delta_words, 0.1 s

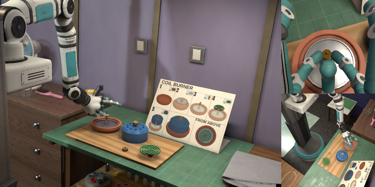R -141 600 1581, 61 60 51, 0 65 -76, 67, tips 0 -90 147, 86 -28 147, 8 10 148, 13 -17 93, -15 -6 149. Camera 693, 2 29 96, 100 -7 0

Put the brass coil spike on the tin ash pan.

R right 1 down 1 tipaway 1 close 15t500500500i500500500m495496497r500500500l506503497
